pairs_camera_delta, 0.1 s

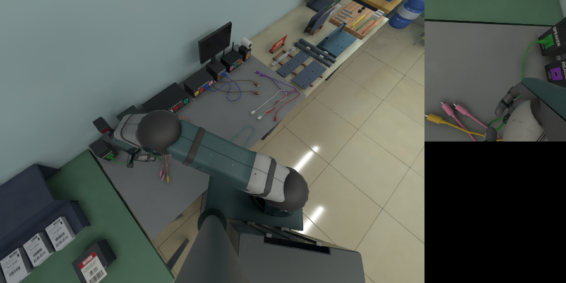R -305 99 829, 63 36 69, -77 14 63, 13, tips 17 28 106, 18 67 108, 6 43 75. Base. Head 9 69. Camera 903, 0 -36 -93

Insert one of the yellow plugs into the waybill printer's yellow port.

position x=+7 y=+8 z=-5 rotation rx=-0.2 ry=+8.5 rz=+11.5 thumb thumb_x=+0 thumb_y=+0 thumb_z=+0 index index_x=+0 index_y=+0 index_z=+0 middle middle_x=+0 middle_y=+0 middle_z=+0 | base forward=+0 left=+0 turn_left=+0.0
